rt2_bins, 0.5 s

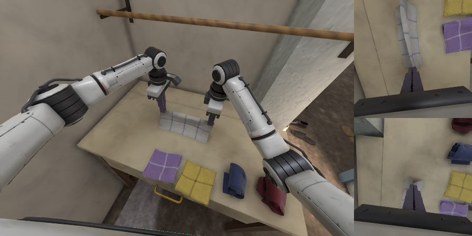R 543 -106 894, 9 -3 -100, -96 27 -9, 2. L 604 123 891, 4 -1 -100, -96 26 -5, 2. Base. Head 6 49. Camera 148 8 1357, 66 7 -75, 10 -100 0

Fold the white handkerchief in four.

0 124 132 161 122 106 148 255 112 135 162 128 121 147 246 128 128 128 128 128
